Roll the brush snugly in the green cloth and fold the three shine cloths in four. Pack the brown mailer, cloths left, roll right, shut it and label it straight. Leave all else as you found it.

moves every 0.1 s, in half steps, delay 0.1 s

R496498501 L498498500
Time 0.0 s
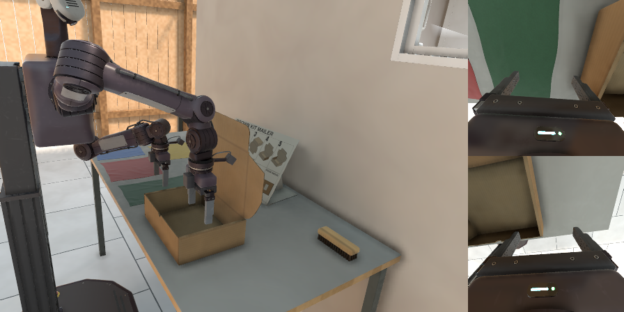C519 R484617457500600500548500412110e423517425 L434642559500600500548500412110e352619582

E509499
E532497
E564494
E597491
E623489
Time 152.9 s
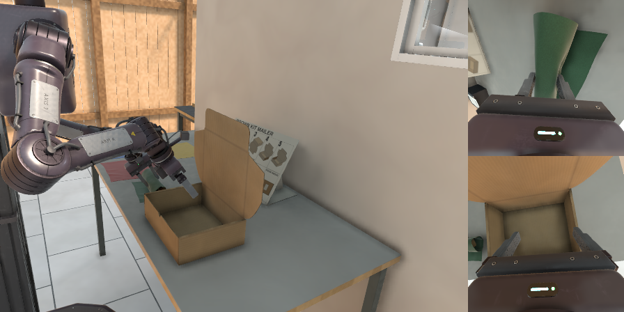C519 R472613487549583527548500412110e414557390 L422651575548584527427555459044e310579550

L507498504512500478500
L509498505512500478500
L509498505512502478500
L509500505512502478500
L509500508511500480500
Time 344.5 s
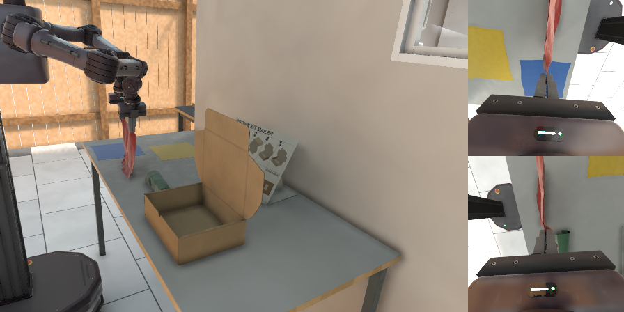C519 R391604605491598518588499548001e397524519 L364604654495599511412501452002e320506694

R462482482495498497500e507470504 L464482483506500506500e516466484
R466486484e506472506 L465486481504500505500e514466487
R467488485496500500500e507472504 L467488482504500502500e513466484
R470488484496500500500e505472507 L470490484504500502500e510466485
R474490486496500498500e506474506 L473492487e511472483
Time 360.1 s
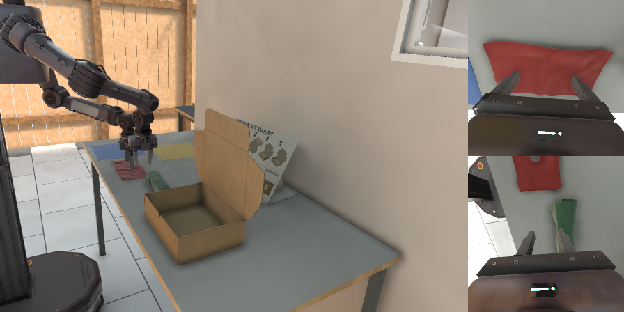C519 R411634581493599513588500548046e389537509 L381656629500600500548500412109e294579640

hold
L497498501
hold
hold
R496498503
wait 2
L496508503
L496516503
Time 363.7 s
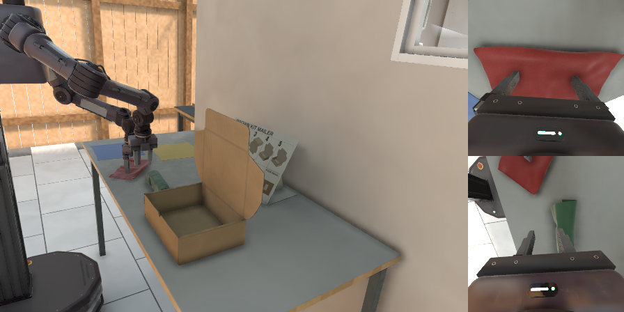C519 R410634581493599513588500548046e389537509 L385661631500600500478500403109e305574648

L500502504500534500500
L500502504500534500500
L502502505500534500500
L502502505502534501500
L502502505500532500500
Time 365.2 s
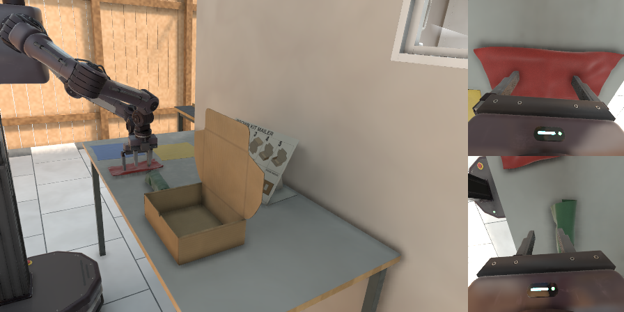C519 R410634581493599513588500548046e389537509 L388661634500600499414500449109e315567653

hold
hold
hold
L495484502502500501500
L495466502502500501490
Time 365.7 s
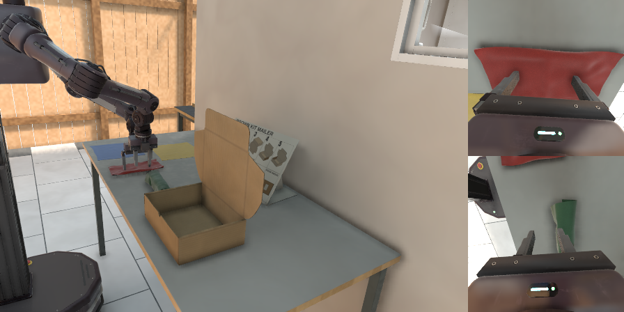C519 R410634581493599513588500548046e389537509 L388661634500600500412500452109e315567653

L494460503496498498481
L490464510491498495460
L485468524488500493460
L477474538486500492460
L473484545488500493460
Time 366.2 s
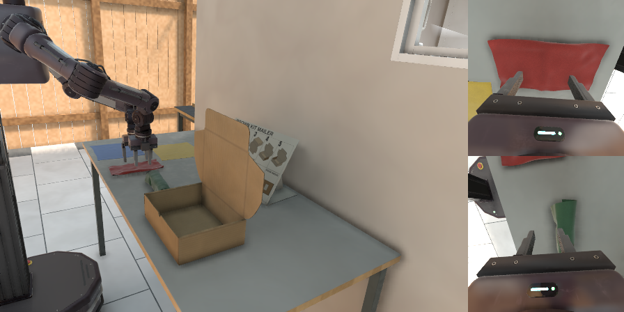C519 R410634581493599513588500548046e389537509 L385651639505600492413500452080e307569660

L473490542489500494466
L484494525
R498500499 L493498510
hold
hold
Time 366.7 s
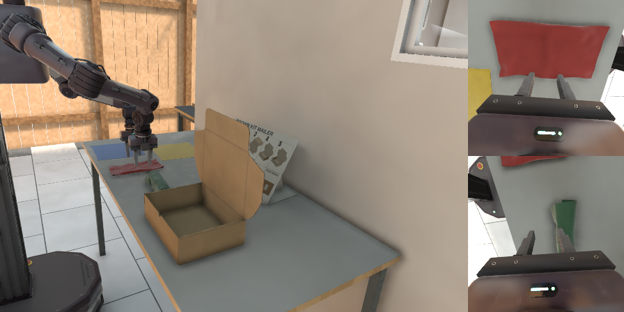C519 R410634581493599513588500548046e389537509 L382650645507599487413500451046e302570664

hold
hold
R490498518500498500500
R486498534
R483500543498498499500 L498500499
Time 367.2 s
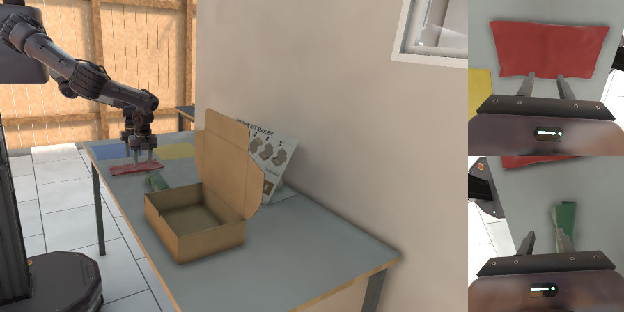C519 R409634585492599513587500548046e390538512 L382650644507599488413500452046e302570664

R482504545
R480506549e509510546 L497500501500498500500
R477508551499498497500e508510548
R476510553 L496500500
R478514554498498499500
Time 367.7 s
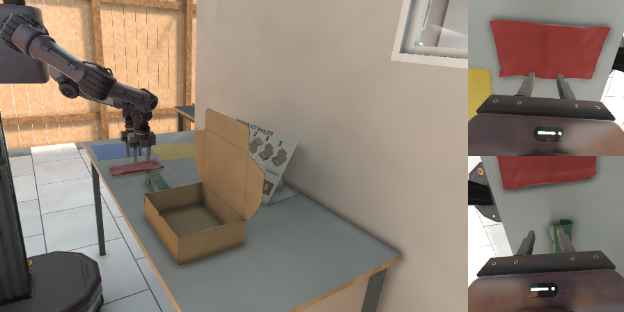C519 R404637599494599512587500550046e392541523 L382650644507599488413500451046e302570664

R478516554 L497500501502498501500
R476518553500498500500 L497502501
R477520551 L498502499
R474520552 L498502499
R473524554 L497502496
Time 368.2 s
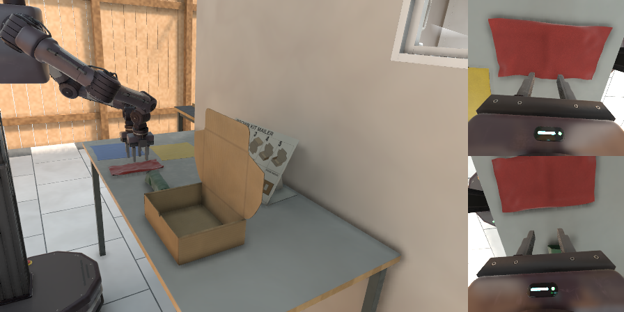C519 R398642613493599511586500551046e390546537 L382651644506599488413500450046e302570664

R473532554 L497502496
R476536544 L498504495
R481538535499500497500 L500506496
R490538519 L499512497
R494536506 L496520498
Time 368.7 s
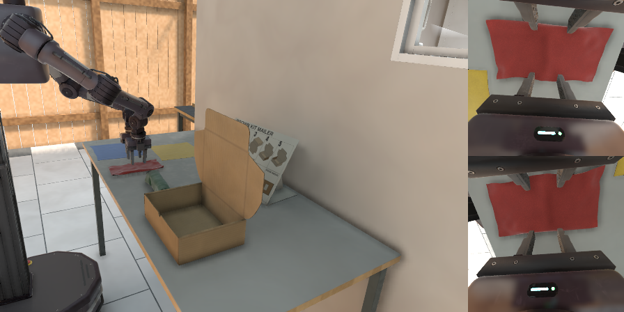C519 R393653624494599511586500551046e386551551 L382653644506599488413500450046e302570663

R498538499 L496530498
R498534499 L498534499
R498520499 L500522500
L498506499
hold
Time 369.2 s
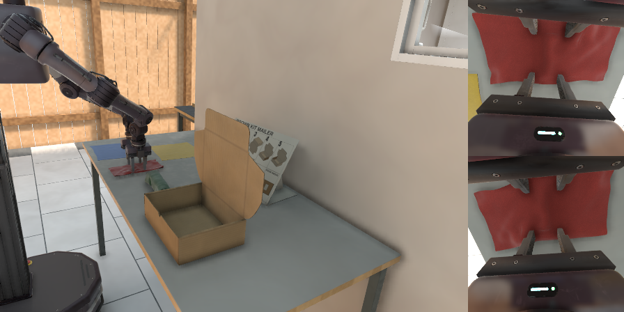C519 R393660625494599511586500551046e383553553 L382660644506599488413500450046e303570663

hold
hold
hold
R499498497 L497498496
hold
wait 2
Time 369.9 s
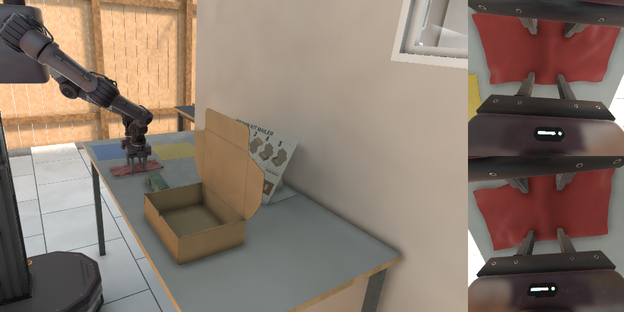C519 R393660624494599511586500551046e383554553 L382660643506599488413500450046e303570662

L498500499
R498500499 L499502497
R498502499 L499504497
L498504499
R496500498 L498504499
R496502498 L498504499
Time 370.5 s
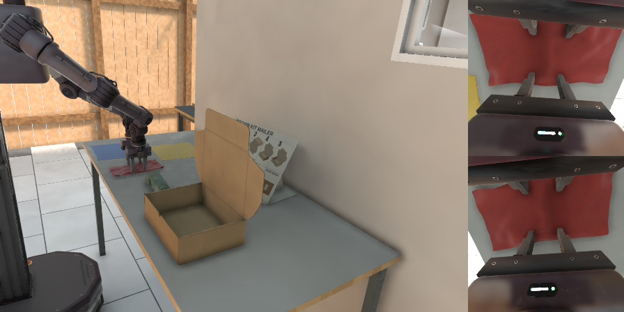C519 R393660624494599511586500551046e383554553 L382661643507599488413500450045e304570662

R498502499500498500490 L498504499500500500490
R500500500500498500490 L498504499500500500490
R500500500500500500490 L496506498500500500490
R499502497 L496504498500500500497
R498502499500500500503 L494504499500500500504
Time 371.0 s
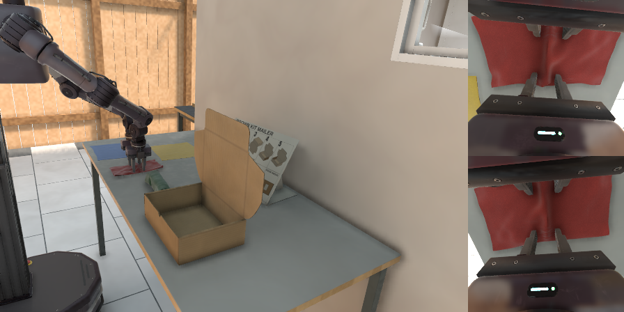C519 R393661624494599511586500551036e382554554 L383661643507599489414500450036e304570662

L496506500
hold
hold
R499502497500500500490 L496504500500500500490
R497504496500500500490 L496504500500500500490
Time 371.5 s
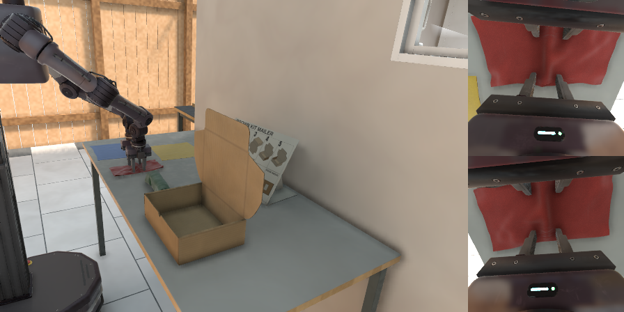C519 R393661625494599511586500551039e382554554 L383661643507599488414500450040e304570662

R496504498500500500490 L496506500500500500490
hold
R499502497 L496504500502500501503
R499502497500500500504
R499502497500500500496 L496506500500500500490
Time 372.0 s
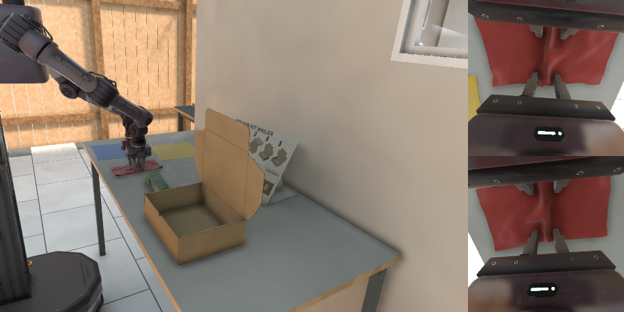C519 R393661625494599511586500551033e382554554 L383661643507599489414501450033e304570662

L494506499500500500490
L494504499499500502490
L496504500
R498504499 L497504501500500500504
hold
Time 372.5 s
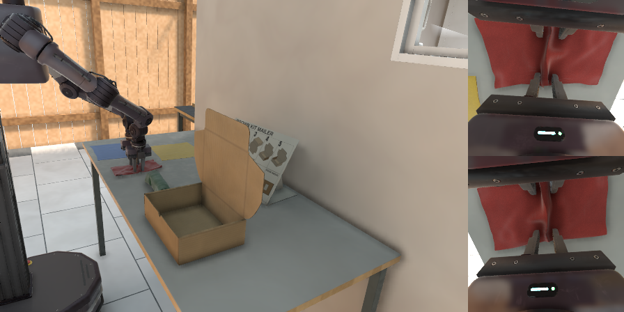C519 R393661625494599511586500551026e382554554 L383661643507599489414500450023e304570662

R499502497500500500490 L496504500500500500496
R499502497500500500490
R499502497500500500504
hold
hold
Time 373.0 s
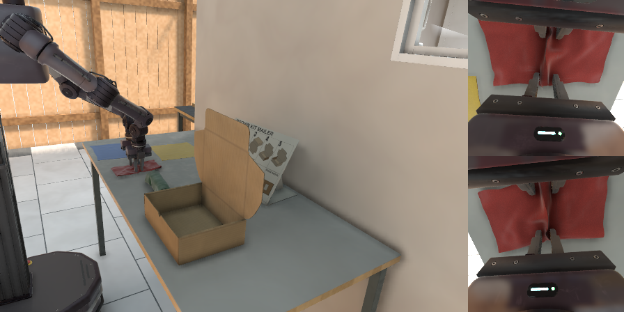C519 R393661625493599511586500552016e382554554 L383661643507599488414500450019e304570662

L495506502
R496504498500502500490 L495506502500500500490
R496504498500502500490 L495506502500500500490
R496502498500500500490 L494506499500500500503
hold
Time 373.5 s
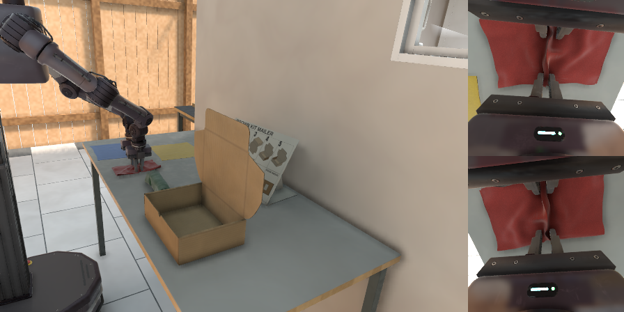C519 R393661625493599511586500551011e382554554 L383661643508599488414501450011e304570662

hold
L494504499501500503500
R499504497500500500494 L494504499501500503493
R499504497500500500494 L496506500500500500493
R497502496 L495506502500500500493
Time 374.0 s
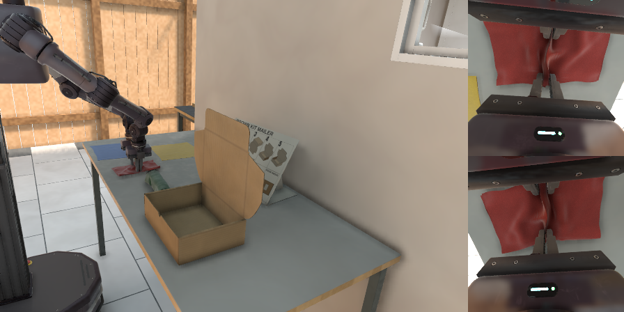C519 R393661625493599511586500551003e382554554 L383661643507599489414501449010e304570662

L493506501499500502495
L493506501499500502495
R499504497 L493504501502500501495
L493506501
hold
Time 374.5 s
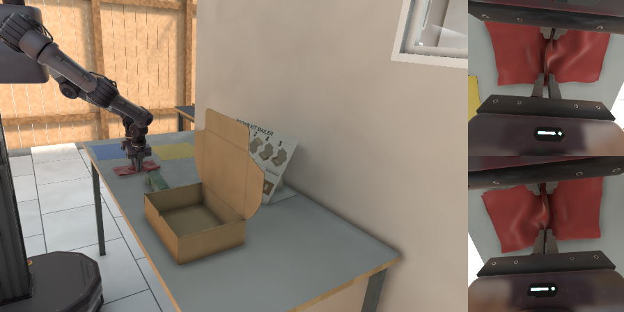C519 R393661625493599511586500551003e382554554 L383661643507599489414501449009e304570662

hold
hold
R499502497
hold
hold
R499504497
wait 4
R499502497
hold
hold
R497504496 L493504501
hold
hold
L495506502
R499502497
hold
R499504497
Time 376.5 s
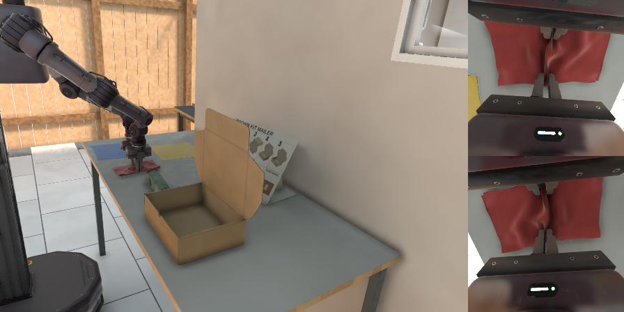C519 R393661625493599511586500551003e382554554 L383661643507599489414501449009e304570662

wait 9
R499502497
hold
hold
R499504497
hold
hold
hold
hold
R499502497
hold
R499504497
hold
hold
hold
hold
hold
R499502497
hold
hold
R500494496 L493498501
R500486496 L494488503
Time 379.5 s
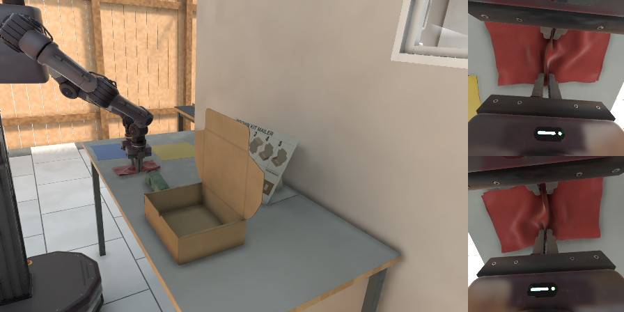C519 R393661625493599511586500551003e382554554 L383661643507599489414501449008e303570662

R502478496 L495480504499500502500
R501474498501500498500 L495474504
R501472498 L498472504
R503470499501502498500 L499472502
R505468503 L504468502501500498500
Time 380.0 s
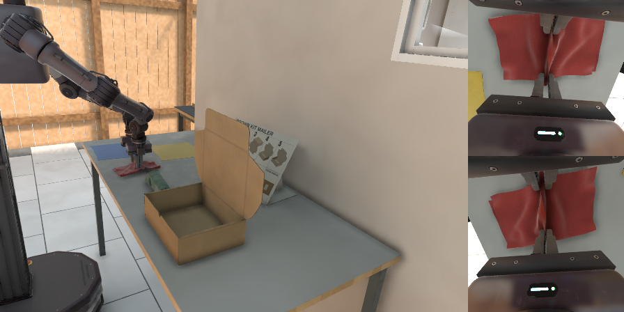C519 R394655624494599511586499551003e385552550 L382655644506599488414500449008e303570663

R505468503501500498500 L504468505
R505468503 L504468505501500498500
R505468503501500498500 L507466504502500496500
R507466504502500496500 L507466504
R507466504502500496500 L507466504504500497500
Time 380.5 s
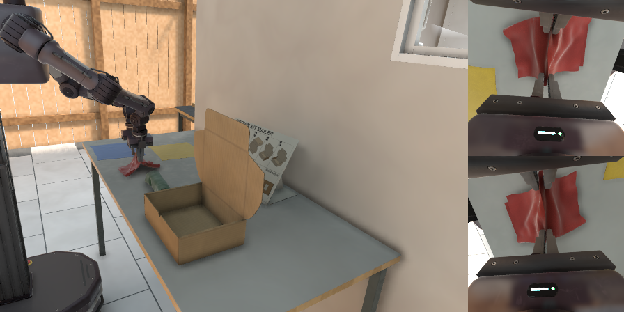C519 R396646626496599513586497550003e388549548 L385647645509599490414502449008e303570664

R507466504502500496500 L509466505
R507468504502500496500 L506468506502502496500
R507470504502500496500 L506470506503502495500
R507472504503500495500 L506472506
R507474504 L507472504502500496500
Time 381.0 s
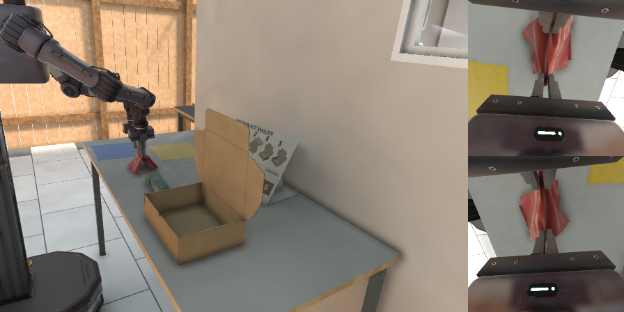C519 R399638627499599515586493550003e390546546 L387638647512599492414506450008e303569665

R505474503502500496500 L507474504502500496500
R505476503 L504478505502500496500
R504482502499500497500 L504482502
R501488503 L502488501
R497496501501500498500
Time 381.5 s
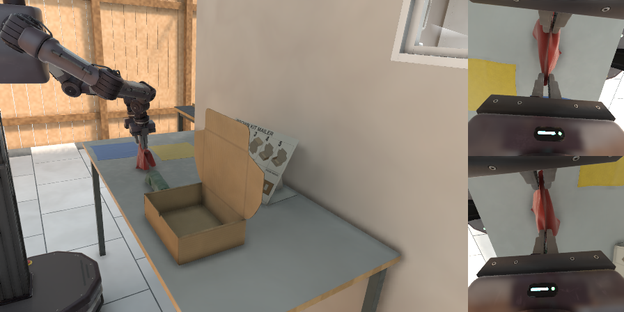C519 R400632628502599516586490550003e391544546 L389632648514599493414509450008e304568665

R498500499
hold
R499498497
hold
R498498499
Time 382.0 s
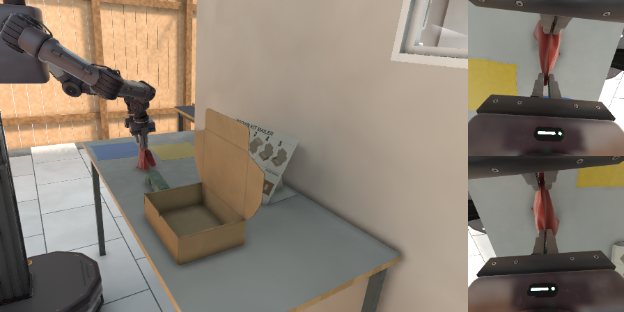C519 R401632628503599516586490550003e391544545 L389632648514599493414509450008e305568665

hold
hold
hold
hold
hold
